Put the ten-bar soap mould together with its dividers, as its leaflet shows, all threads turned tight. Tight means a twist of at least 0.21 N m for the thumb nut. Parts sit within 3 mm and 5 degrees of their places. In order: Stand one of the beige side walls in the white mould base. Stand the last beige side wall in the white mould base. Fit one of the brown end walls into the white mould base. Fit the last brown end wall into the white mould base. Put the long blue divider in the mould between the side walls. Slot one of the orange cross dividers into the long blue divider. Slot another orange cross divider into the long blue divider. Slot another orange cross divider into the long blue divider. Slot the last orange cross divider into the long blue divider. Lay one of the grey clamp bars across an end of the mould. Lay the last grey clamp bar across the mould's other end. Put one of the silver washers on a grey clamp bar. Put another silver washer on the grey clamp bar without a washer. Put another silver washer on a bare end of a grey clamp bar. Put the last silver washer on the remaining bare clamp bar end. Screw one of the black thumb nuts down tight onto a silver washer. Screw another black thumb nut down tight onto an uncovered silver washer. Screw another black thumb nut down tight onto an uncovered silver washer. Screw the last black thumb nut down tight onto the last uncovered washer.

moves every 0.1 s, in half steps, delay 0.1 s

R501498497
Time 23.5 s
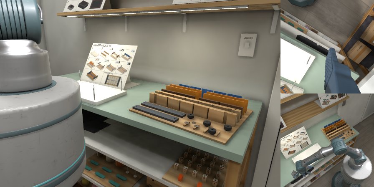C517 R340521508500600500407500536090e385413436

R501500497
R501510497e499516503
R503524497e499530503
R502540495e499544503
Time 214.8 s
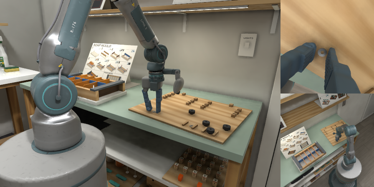C517 R519585455505600498595495469023e462450421

R475498506
R471498508
R467498509
R466498511
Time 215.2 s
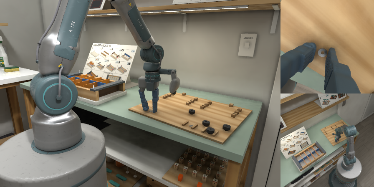C517 R515585457506600498595494469023e459450421

R465498509
R467498509
R473498507
R478498505
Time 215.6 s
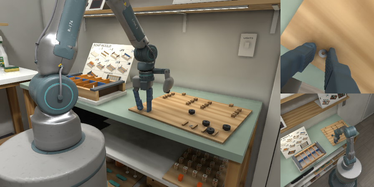C517 R508585459506600498595494469023e456449421

R488498502
hold
hold
hold
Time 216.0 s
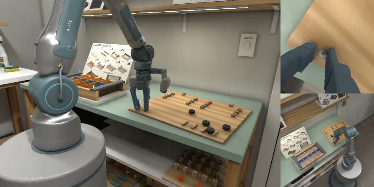C517 R506585460505600498595494469023e456449421

R494498500500504500500
R488498502
R479498505500504500500
R470498511
R465498510
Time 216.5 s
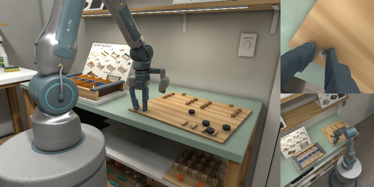C517 R504585460505600498594495467023e455448421

R464498511
R465498510
R465498510
R471498508
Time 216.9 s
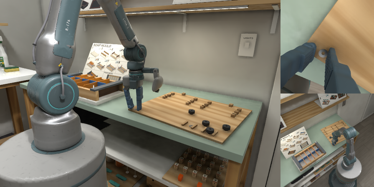C517 R497585463505600498594494466023e451447421

R479498506
R488498502
hold
hold
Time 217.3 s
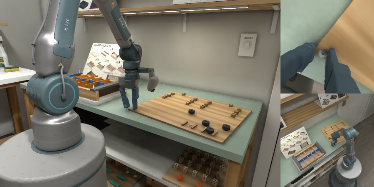C517 R493585464505600498594494466023e450447421

hold
R496498499
R490496502500502500500
R486496503
R486498503
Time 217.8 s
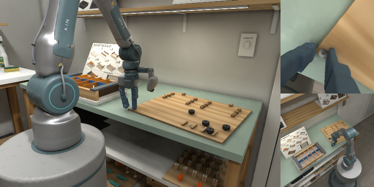C517 R492585465505600498594495465023e449447421

R488500502
R490498502
R490498502
R492498501
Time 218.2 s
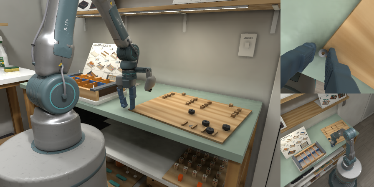C517 R490585465505600498594495465023e448447421

hold
hold
hold
hold
R499484498
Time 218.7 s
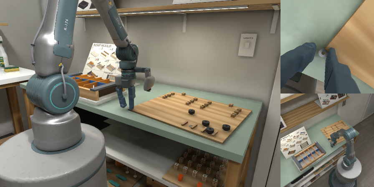C517 R490585466505600498594495465023e448447421

R501472497500496500500
R501474497501476497500
R499484498499454498500
R498492499499442498500
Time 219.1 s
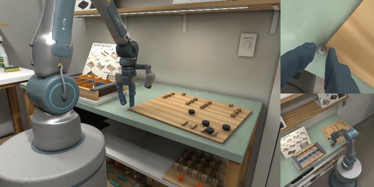C517 R490581465506600499596494471023e446446418

R498494500500440498500
R496496498500440498500
R496496500500440498500
R496498499502442498500
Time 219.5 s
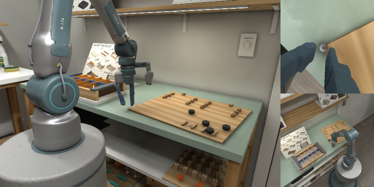C517 R490580465507600501598493518023e444445416

R498498500502442499500
R496498499501440498500
R496498500501440498500
R496498500503440499500
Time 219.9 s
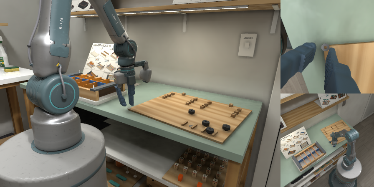C517 R489580466507600504585491552023e443445415

R496498499503440500500
R496498499501438499500
R497498500502434499500
R496498501503420501500
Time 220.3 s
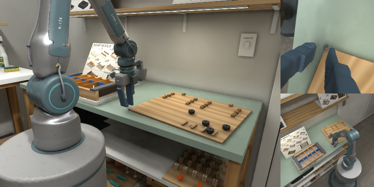C517 R489581466506600508555490583023e443445414

R493498499504404500500
R493498498504394501500
R492498497504390501500
R492498498504388502500
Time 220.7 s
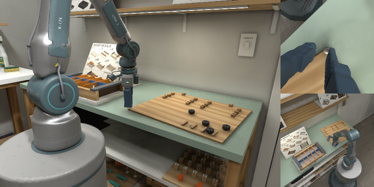C517 R488581466498599512486488598023e445445414

R492500498504388501500
R491500496504388502500
R492500497502388504500
R493498495501388504500
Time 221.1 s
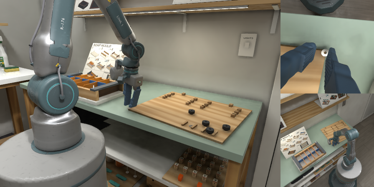C517 R486581466488599509420485559023e449446417

R492498495500388504500
R492498494501388504500
R493498495501388504500
R496500494500390504500
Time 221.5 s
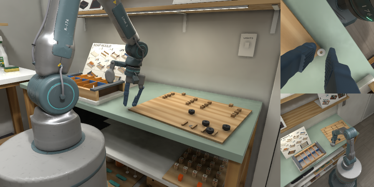C517 R485581465483599499402483494023e451447420

R497498495497390503500
R496500494496390503500
R496498495496390502500
R498498494497398503500
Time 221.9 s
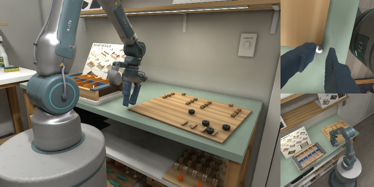C517 R485581464488598484443480421023e451448425

R498498497498410501500
R499498498498434501500
R498498498498458500500
R498498498500480500500
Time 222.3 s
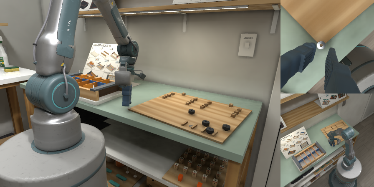C517 R485581464498598478492478403023e449448426

hold
hold
hold
R496514498
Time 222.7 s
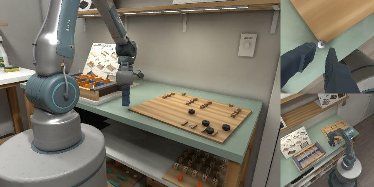C517 R484581463500598478501478402023e448448425

R492528498
R492528498
R498518500
R502508500
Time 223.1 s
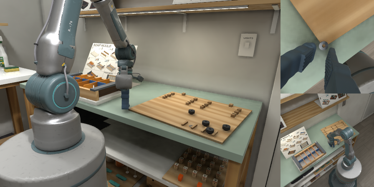C517 R484586464500597478500478403023e450449428

R504502500
R504500500
R502502500
hold
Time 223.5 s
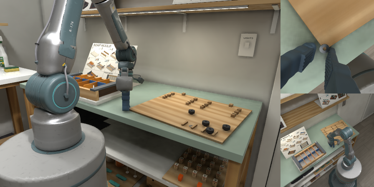C517 R484587464500598478500478402023e451450430

R500500498
R500500498500500500491
hold
hold
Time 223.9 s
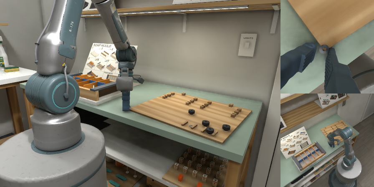C517 R485587464500598478500478402017e451450430

hold
R498496498
R498486498
R498476498
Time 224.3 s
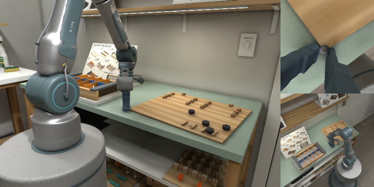C517 R485587464500598478500478402017e451450430

R498474498
R498480498
R500488500
R500494500
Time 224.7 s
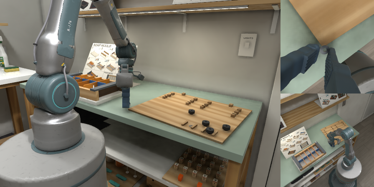C517 R484583464500598478500478402017e449448427

hold
hold
hold
R498480498
R498458498
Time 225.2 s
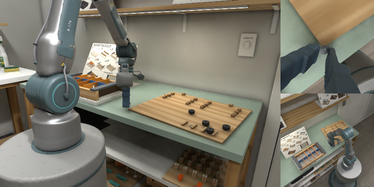C517 R485583464499598478500478402017e449448426

R498430498
R498416498498500500500
R500412500
R500422500
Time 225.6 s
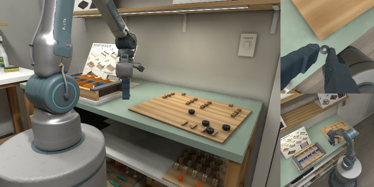C517 R484571464500598478500478402017e443446419

R500442500
R498464498
R498482498
hold
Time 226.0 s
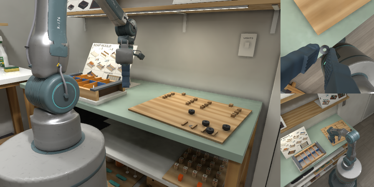C517 R485559464500597477500477403017e439444413

hold
hold
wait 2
R500500498
hold
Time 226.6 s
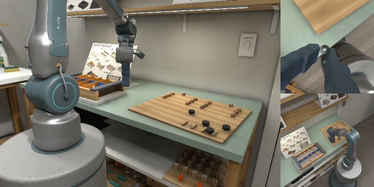C517 R484558464500597477500477403017e439444413

hold
hold
B500501500
B497509500
B493522500
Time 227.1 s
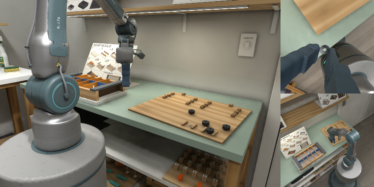C517 R485558464500597477500477403017e439444413

B488538500
B485549500
R496496500500500498500 B483554500
R500498498 B484551500
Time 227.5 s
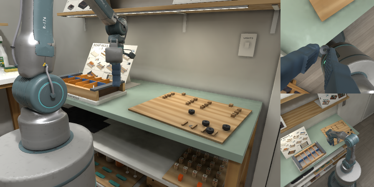C517 R471558465499597477500477403017e425444413

B487542500
B491529500
hold
hold
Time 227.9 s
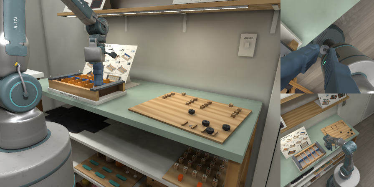C517 R452558466501597477500477403017e407444415

hold
hold
hold
hold
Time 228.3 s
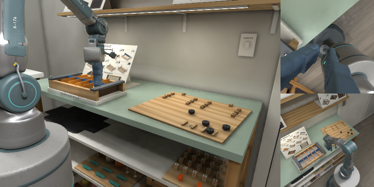C517 R452558466500597477500477403017e406444415

hold
R488498514
R476500532
R460502554
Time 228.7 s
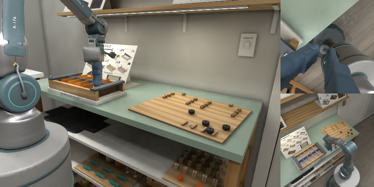C517 R451558467500597477500477403017e407445416

R452504568
R452508566
R462514552
R478520528
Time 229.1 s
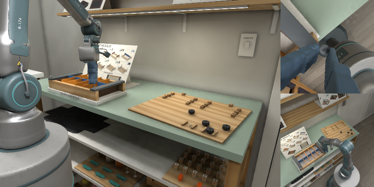C517 R442560480501597476500476403017e408446424

R492522508
R498514498
hold
R500498498502500500500
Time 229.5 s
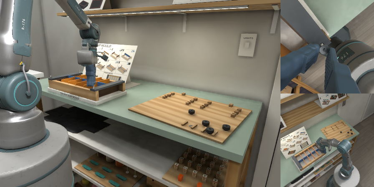C517 R440563483500597477500477403017e408447426

hold
hold
R498502500
R500506500
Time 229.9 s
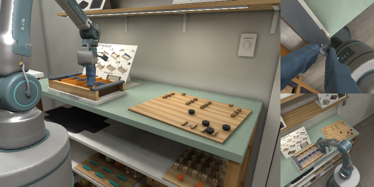C517 R440564483500598478500478402017e408447426

R500508500
R500508498
R498510498
R498512498
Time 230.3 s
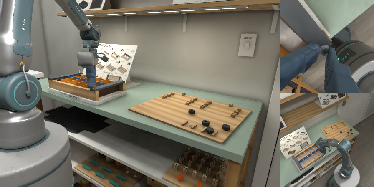C517 R440565483500598478500478402017e409447427

hold
R500500498
hold
hold
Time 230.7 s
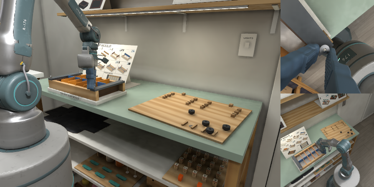C517 R440567483500598478500478402017e409447428

R500498498500500500510
R500498498500500500504
hold
hold
R498486498
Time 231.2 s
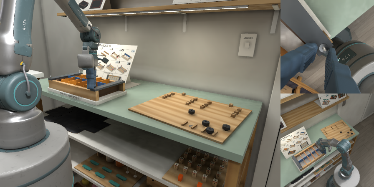C517 R440567483500598478500478402021e409447428

R498466496
R508452490502514500500
R526456482502540500500
R547470475504570500500
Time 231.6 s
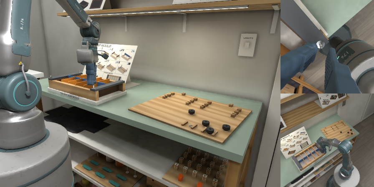C517 R442559481497598479489479403021e408446423

R565486468504594498500
R575496464503606497500
R577500462503612496500
R578500460502614496500
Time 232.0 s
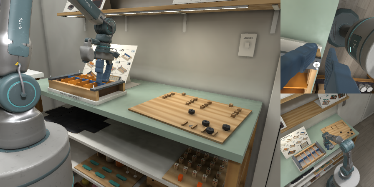C517 R457558475486598488427481434021e413446420

R579500461501614496500
R581500461500612496500
R580500462498612493500
R579500462497612494500
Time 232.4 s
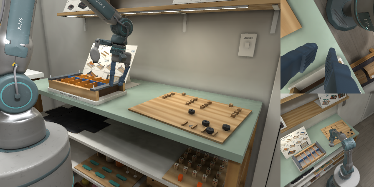C517 R474558467484599501402484507021e418446417

R579500462498612494500
R581500463496612493500
R581498461495614494500
R581498461495614494500
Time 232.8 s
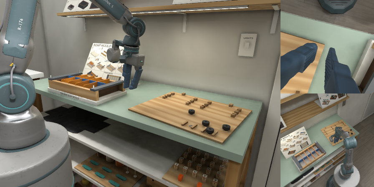C517 R489559460490599509429487569021e422447416

R583500459495612496500
R582500460495612497503
R581500459494614498500
R580498459494614497500
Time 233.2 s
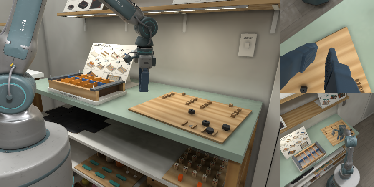C517 R508559451499600510512491599021e430449415

R579498456494612499500
R581498458494612500500
R580498459494614501500
R581500459496614501500
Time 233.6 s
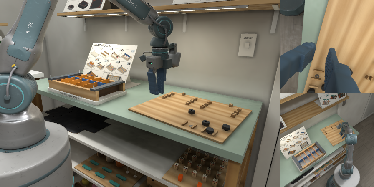C517 R523559443503600505573494568024e438452415

R580500457496612502500
R578498457497612501500
R578498460498614501500
R576512460500612502500
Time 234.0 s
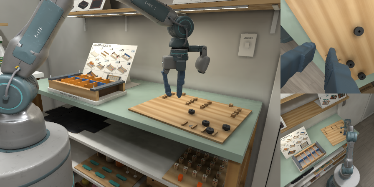C517 R541559434502600500599498485024e453461415

R573534462500606502500
R553562470501580502500
R526584485500542500500
R505582496
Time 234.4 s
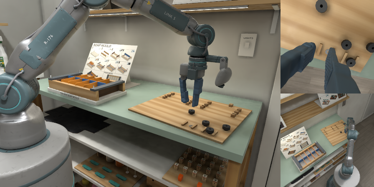C517 R553571428499600500575500434024e466470413

R496560501
R496530501
R497510500
hold
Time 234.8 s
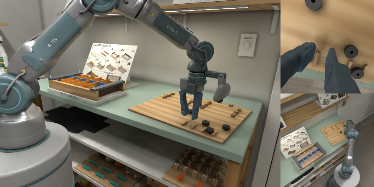C517 R553580428500600500575500434024e469473414

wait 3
R496496498
R494496500
hold
hold
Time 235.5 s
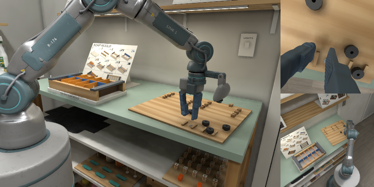C517 R553580428500600500575500434024e468473414

hold
R499512499
R499524499
R497526497
R496514495
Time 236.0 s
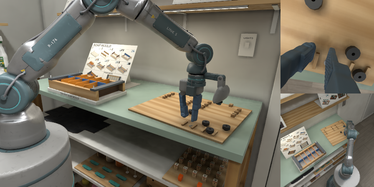C517 R553583428500600500575500434024e470474414

R493506492
R491500492
R488498489
R485496486
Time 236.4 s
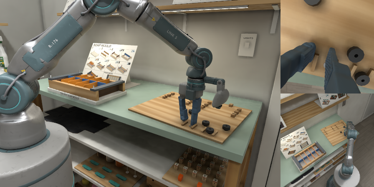C517 R552585427500600500575500434024e469473414

R484496482
R484498482
R484498482
R484498485
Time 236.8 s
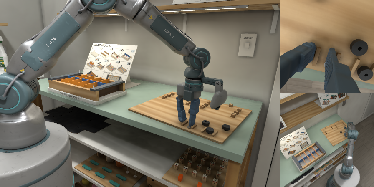C517 R549585424501600500575500434024e468472412

R487498488
R491496492
R497484497
R501470501
